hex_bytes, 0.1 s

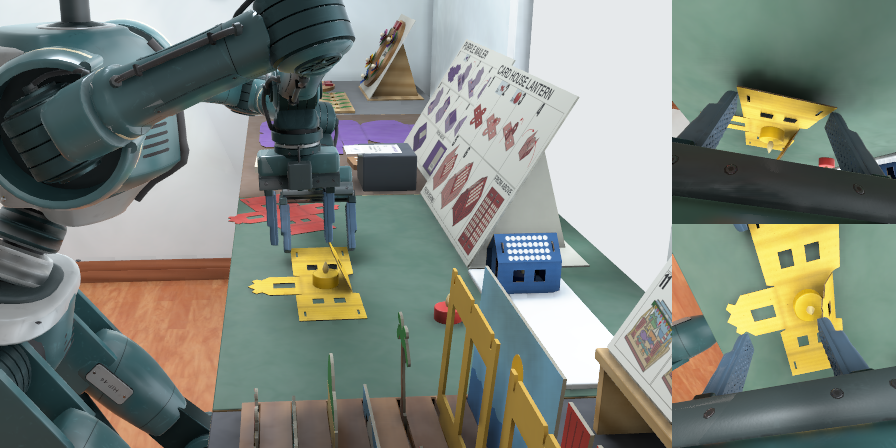R -49 380 1132, 3 100 0, 100 -3 9, 66. L -25 434 1244, 6 84 -54, 99 0 11, 89. Base. Camera 462, 0 31 95, 100 0 0

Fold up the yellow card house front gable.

7FD7487F879A7FC8016747E68007D880080080036A800800800
